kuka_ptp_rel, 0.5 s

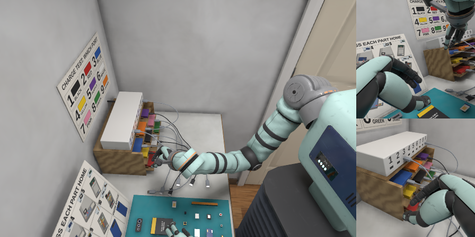R joints 21 -1 -6 105 -4 -121 153, 506 -277 180, 64 -9 -77, -19 -98 -5, 6, tips 12 26 105, 13 53 106, 6 37 62. L joints 44 36 -67 94 13 -8 79, 457 -47 142, 3 -72 -69, -78 42 -47, 26, tips 13 -20 104, 18 -58 105, 4 -58 105. Torso joints 324. Base. Camera 509 192 875, -14 -69 -71, -98 19 0

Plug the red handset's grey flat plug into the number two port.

R: PTP_REL {A1 -2.19, A2 1.04, A3 -5.01, A4 -11.42, A5 -2.62, A6 9.76, A7 6.41}
R: GRIP(11.4)
R: SET_thumb({thumb_x 0.5, thumb_y -2.1, thumb_z 0.0})
R: SET_index({index_x 0.0, index_y 2.2, index_z 0.0})
L: PTP_REL {A1 0.03, A2 0.13, A3 0.00, A4 0.11, A5 0.06, A6 0.00, A7 0.02}
L: GRIP(26.1)
